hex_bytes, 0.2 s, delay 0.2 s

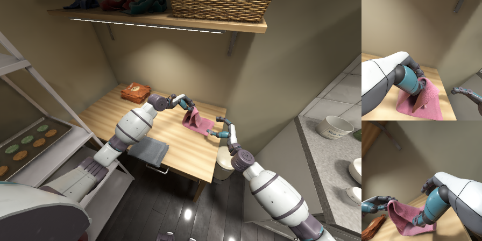R 208 577 481, -71 25 67, 64 -18 75, 87, tips 21 5 153, 30 112 155, 6 112 154. L 78 537 585, 76 63 -13, -17 0 -98, 0, tips 23 -50 151, 30 -71 154, 6 -70 153. Base. Head 12 48. Camera 1507, 0 74 67, 100 0 0

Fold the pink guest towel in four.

8147A28336E47DE911438800800800800800800800800800800800800800800800FFF800800800800800800800800800800800800800800
